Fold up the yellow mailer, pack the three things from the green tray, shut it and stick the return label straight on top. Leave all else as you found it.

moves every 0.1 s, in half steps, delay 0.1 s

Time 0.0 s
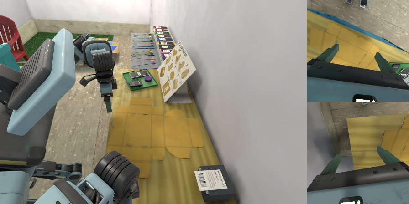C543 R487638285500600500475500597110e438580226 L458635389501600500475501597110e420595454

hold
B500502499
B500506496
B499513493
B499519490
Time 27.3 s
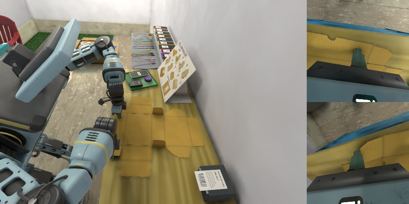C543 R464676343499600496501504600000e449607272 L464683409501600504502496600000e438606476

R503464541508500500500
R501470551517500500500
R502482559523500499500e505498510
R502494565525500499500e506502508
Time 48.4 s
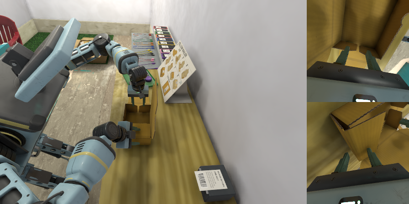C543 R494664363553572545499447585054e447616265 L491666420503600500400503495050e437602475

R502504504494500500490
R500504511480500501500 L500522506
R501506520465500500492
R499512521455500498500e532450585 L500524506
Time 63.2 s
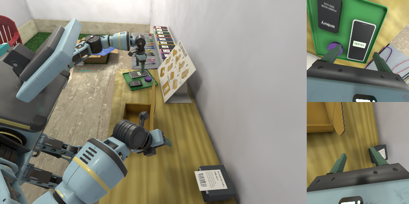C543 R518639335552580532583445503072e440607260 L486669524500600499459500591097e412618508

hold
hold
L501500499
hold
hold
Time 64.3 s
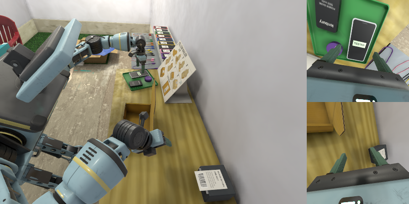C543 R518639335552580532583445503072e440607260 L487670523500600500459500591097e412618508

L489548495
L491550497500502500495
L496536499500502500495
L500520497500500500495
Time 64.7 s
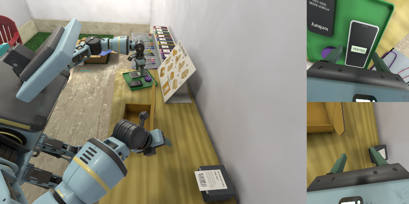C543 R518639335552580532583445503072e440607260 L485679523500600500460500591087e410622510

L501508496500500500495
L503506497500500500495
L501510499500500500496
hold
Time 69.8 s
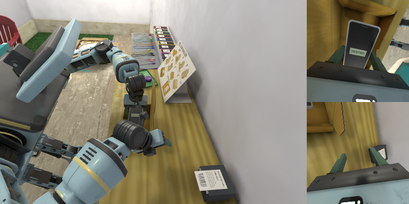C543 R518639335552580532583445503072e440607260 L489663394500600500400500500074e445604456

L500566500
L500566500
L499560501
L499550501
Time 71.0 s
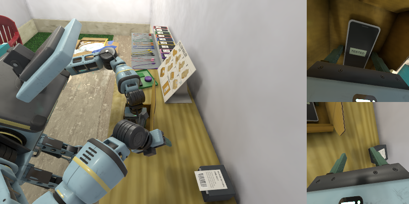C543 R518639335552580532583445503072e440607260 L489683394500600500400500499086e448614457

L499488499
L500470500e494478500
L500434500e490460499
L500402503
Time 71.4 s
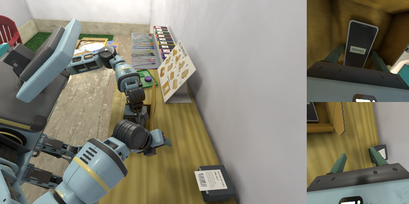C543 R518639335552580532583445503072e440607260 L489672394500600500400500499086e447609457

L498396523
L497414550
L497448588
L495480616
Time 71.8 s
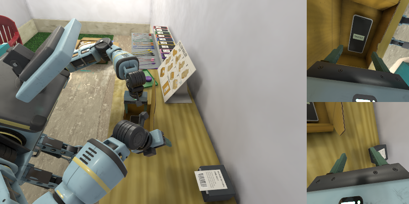C543 R518639335552580532583445503072e440607260 L489657405500600500400500499086e442602465

L494498629e456500593
L494500629
L492498628
L492498628500502500500
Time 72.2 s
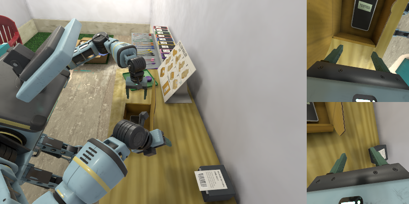C543 R518639335552580532583445503072e440607260 L487657433500600500400500499086e431603485

L491502623500508500500
L492504616501518501497e451516558
L491506596501546501500e459512544
L492506578500574500500e467516535
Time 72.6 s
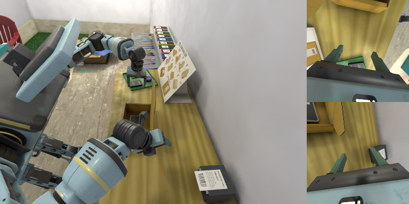C543 R518639335552580532583445503072e440607260 L485658457499600500401500517083e421607498

L493510568500586500500e471520531
L493512565501588499497e471518528
L492512561501588499500e474518525
L492514558500588500500e472518523
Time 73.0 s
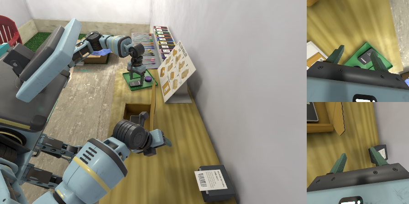C543 R518639335552580532583445503072e440607260 L483660473500600500438500578080e415611504

L493516560500574500500
L492524564500556500500
L489532572500532500500
L489540575500512500500
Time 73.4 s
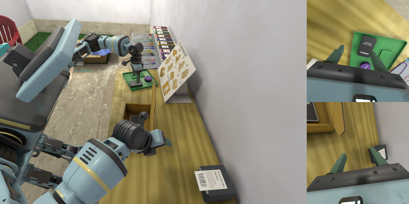C543 R518639335552580532583445503072e440607260 L481666488499600500468500595080e409616509

L493532548
L499518516
hold
hold
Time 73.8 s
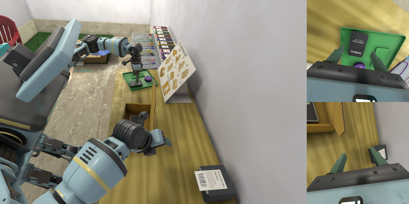C543 R518639335552580532583445503072e440607260 L481670492499600500469500595080e407618511

hold
hold
L501522499500500500494
L504544496
L503548497
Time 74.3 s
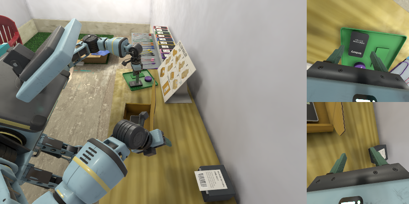C543 R518639335552580532583445503072e440607260 L481673492499600500469500595074e407620511

L501538499e500504500
L500530500
L500524497
L499516499
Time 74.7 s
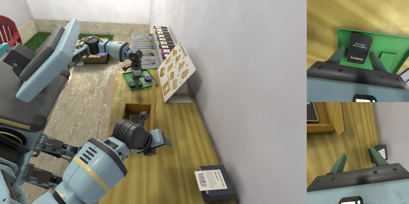C543 R518639335552580532583445503072e440607260 L481682491499600500469500595074e408621511

L500506500
hold
L500498500500500500495
hold
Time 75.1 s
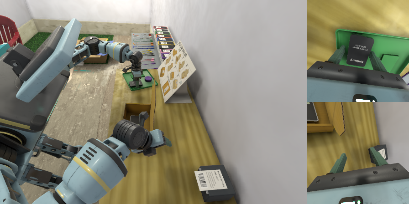C543 R518639335552580532583445503072e440607260 L481682491499600500469500595070e408621511

L500500500500500500495
hold
L500500500500500500495
hold
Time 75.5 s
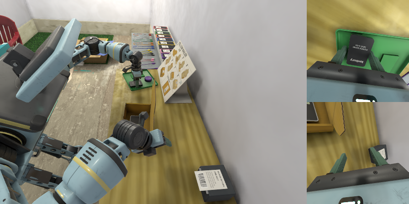C543 R518639335552580532583445503072e440607260 L481682491499600500469500595060e408621511

L500500500500500500495
hold
L500500500500500500495
hold
L500500500500500500504
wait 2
L500486500
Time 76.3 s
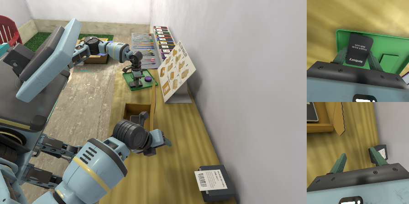C543 R518639335552580532583445503072e440607260 L481682491499600500469500595059e408621511

L501466499500496500500
L504438487500480500500
L503418473500462500500
L506422450500444500500
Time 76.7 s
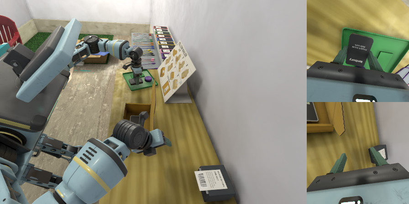C543 R518639335552580532583445503072e440607260 L482670488500600500455500589059e409617510

L508440430500430500500
L510460419501420501500e533464471
L512472409501416501500
L511480403500414500500
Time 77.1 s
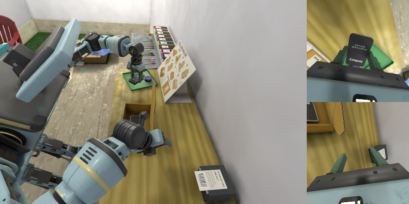C543 R518639335552580532583445503072e440607260 L484660472500600501414499551059e415610504

L511482401500416500500
L510486396499432501500
L511490389500452500500e547478448
L511496381500474500500e549478439
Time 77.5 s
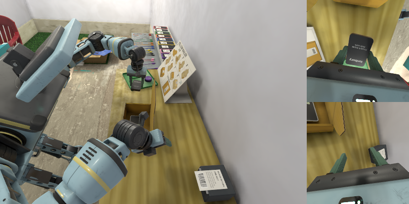C543 R518639335552580532583445503072e440607260 L487657446500600501400500501059e425606494

L509498377e552480431
L508502375e550486426
L508502375e549490419
L508504372e547494412
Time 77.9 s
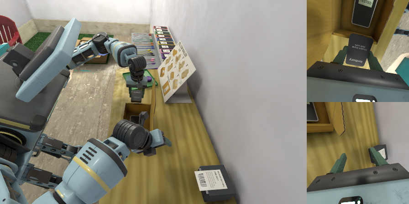C543 R518639335552580532583445503072e440607260 L488657422499600500400499499059e436602477

L508506381e541496413
L505514419
L502524463
L503518491
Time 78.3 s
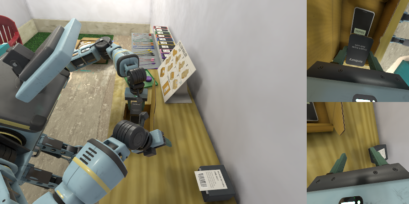C543 R518639335552580532583445503072e440607260 L489660404499600500400499499059e443603464

hold
hold
hold
L499530501
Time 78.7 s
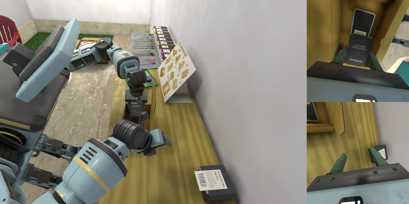C543 R518639335552580532583445503072e440607260 L489661403500600500400500499059e443603464

L499562501
L500578500
L500572500
L500554500
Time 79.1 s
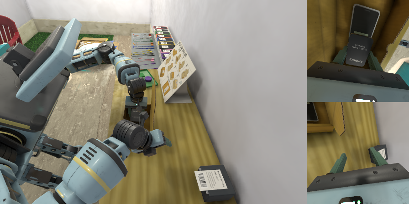C543 R518639335552580532583445503072e440607260 L489676404499600500400499499059e445611464

L500534500
L500516500
L499504499500500500508
hold
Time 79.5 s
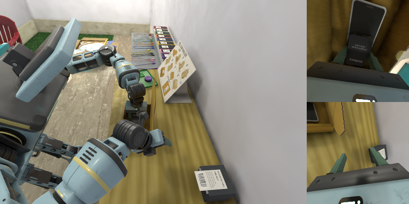C543 R518639335552580532583445503072e440607260 L489680404500600500400500499059e445613464

L500500500500500500512
hold
L500498500
L500486500
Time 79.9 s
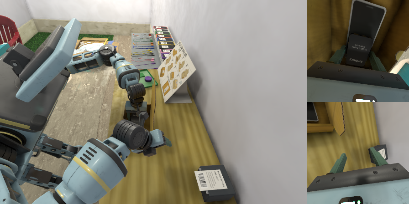C543 R518639335552580532583445503072e440607260 L489680404500600500400500499071e445613464

L500470500e494480500
L500438500e489462500
L500412506
L498406528
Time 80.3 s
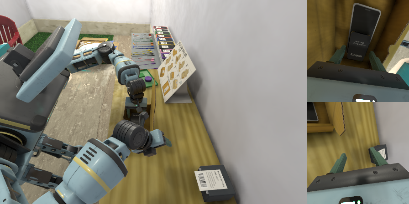C543 R518639335552580532583445503072e440607260 L489668404500600500400500499071e443606464

L496426557
L495456589
L495484613
L492498625e451504583
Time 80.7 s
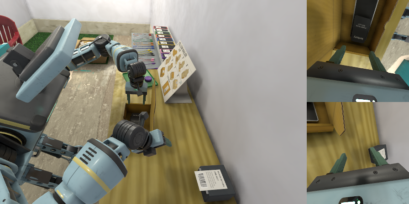C543 R518639335552580532583445503072e440607260 L488657425500600500400500499071e436603477

L492498622
L496498620
L502500623500502500500
L511502623500516500500
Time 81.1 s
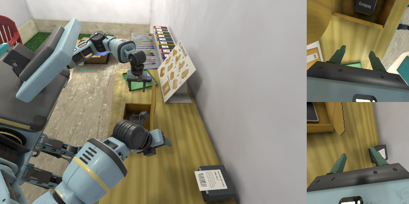C543 R518639335552580532583445503072e440607260 L487657448500600500400500500071e426606493

L520504621500532500503e469516536
L529506618500544500500e482512522
L536506616501550499500
L540508615501552499500
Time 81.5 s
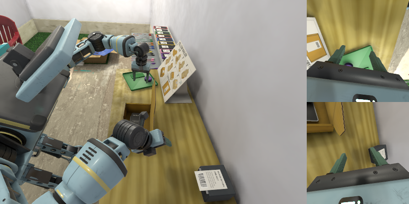C543 R518639335552580532583445503072e440607260 L493658474500600499404500529074e421609499

L541512613501552499500
L541516608501546499500
L538522599501536499500
L535532588501520499500
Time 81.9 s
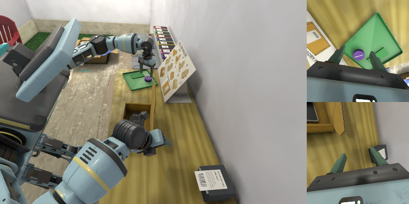C543 R518639335552580532583445503072e440607260 L501662498499600499419500558074e425614497

L530540573
L518532542
L507516513
L503504500
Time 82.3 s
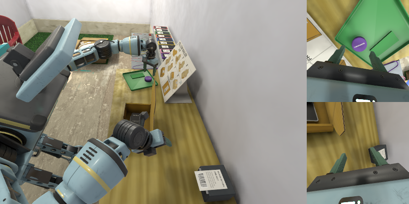C543 R518639335552580532583445503072e440607260 L505668508500600500421500561074e430618492

hold
hold
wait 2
L496526499500500500495
L491552497
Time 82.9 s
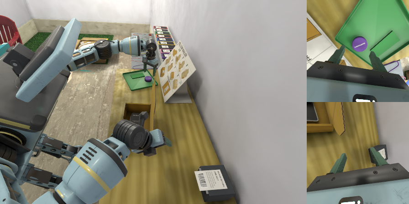C543 R518639335552580532583445503072e440607260 L505670508500600500421500561069e430619493

L493556499
L497540500
L499532499
L499528499
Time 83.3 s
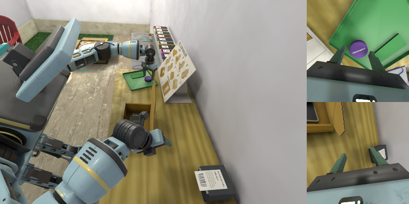C543 R518639335552580532583445503072e440607260 L503680508500600500421500561069e428623496

L500518500
hold
hold
L500500500500500500495
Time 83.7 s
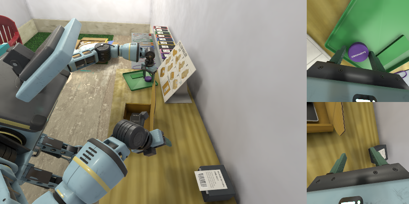C543 R518639335552580532583445503072e440607260 L503682508500600500421500561069e428624496

L500500500
L500500500500500500495
hold
L500500500500500500496
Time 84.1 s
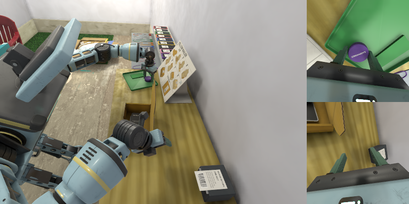C543 R518639335552580532583445503072e440607260 L503682508500600500421500561059e428624496

hold
L500500500500500500495
hold
L500500500500500500495
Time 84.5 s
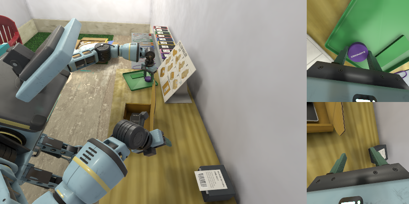C543 R518639335552580532583445503072e440607260 L503682508500600500421500561055e428624496

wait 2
L500484500
L500466497e499478499
L495438482500490500500e493464502
L488420461500480500500e485454508
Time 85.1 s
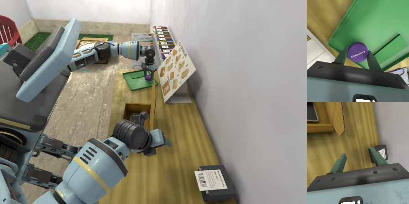C543 R518639335552580532583445503072e440607260 L503675507500600500419500558055e427620496

L477420431500470500500e471456516
L465440406500464503500e474464516
L461460389499462501500
L460476382499460501500
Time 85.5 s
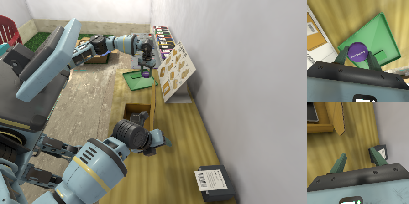C543 R518639335552580532583445503072e440607260 L496661485500600501406500533055e422612499

L460484379499460501500
L462484377499460501500
L467488375499462501500e514478480
L472490372499468501500e527474465
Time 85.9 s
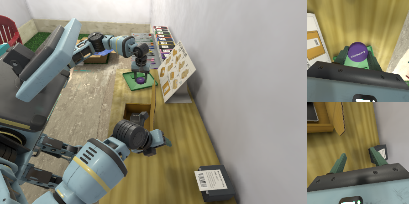C543 R518639335552580532583445503072e440607260 L488658458500600500400500505055e422608497

L484494372499480501500e537480455
L492496371e545482444
L498502371e550482432
L503502371
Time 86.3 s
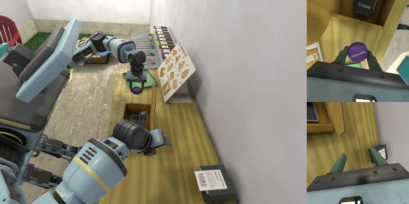C543 R518639335552580532583445503072e440607260 L487657434500600500400500499055e431603485

L506502371
L506502371
L508502372500500500500
L508502372e537496397
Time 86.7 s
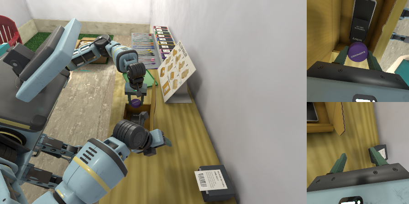C543 R518639335552580532583445503072e440607260 L488657406499600500400499499055e442602466

L505502373e528496394
L504506380e522502395
L503516418
L503522462
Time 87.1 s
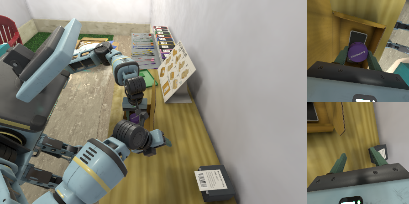C543 R518639335552580532583445503072e440607260 L489659381499600500400499499055e447603445

L503516491
hold
hold
hold
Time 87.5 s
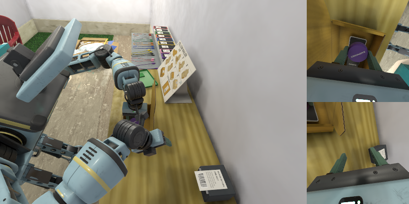C543 R518639335552580532583445503072e440607260 L490661380500600500400500499055e447604444

L500532500
L500562500
L499576501
L500570500
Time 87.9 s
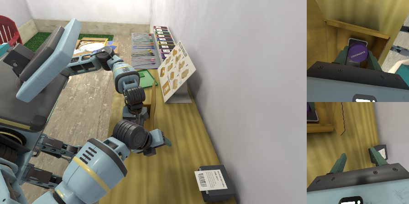C543 R518639335552580532583445503072e440607260 L489674380499600500400499499055e449609444

L500554500
L500534500
hold
L500504500500500500508
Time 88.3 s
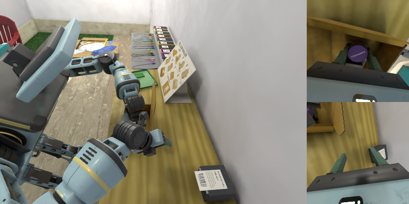C543 R518639335552580532583445503072e440607260 L489680380500600500400500500055e450613444

hold
L500500500500500500512
hold
L500498500
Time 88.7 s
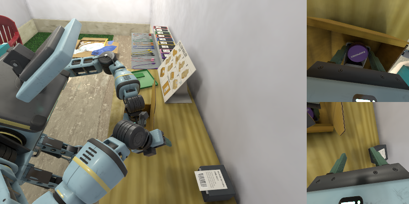C543 R518639335552580532583445503072e440607260 L489680380500600500400500500067e450613444

L500490500
L500478500
L500450500
L500422503e487456502
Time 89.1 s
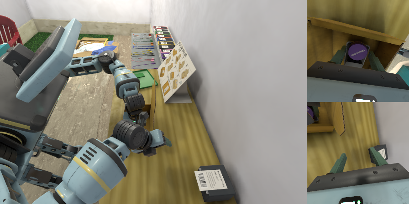C543 R518639335552580532583445503072e440607260 L489674380500600500400500499067e449611444

L500408517499500499500
L500412535496500496500
L501440566494500492500
L500468591491500489503
